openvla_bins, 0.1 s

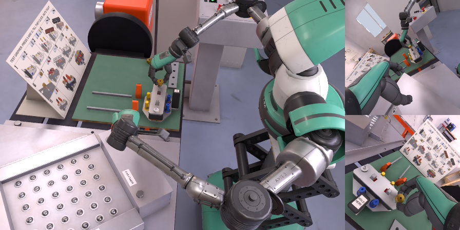R -52 -140 1308, -6 69 72, -99 4 -12, 16, tips 14 28 124, 24 61 125, 6 58 125, -10 43 56, -22 41 51. L -123 58 995, -8 51 85, 1 86 -51, 67, tips 15 -6 125, 24 -88 126, 6 -88 125, -10 -40 66, -21 -39 59. Base. Camera 951, 7 -68 -73

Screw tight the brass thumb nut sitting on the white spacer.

128 128 128 126 157 159 3 128 128 128 128 128 128 128 129 128 128 128 128 128 128 128 128 128 128 128 128 128 180 128 128 128 128 128 128 128 128 128 128 128 128 128 128 128 128 128 128
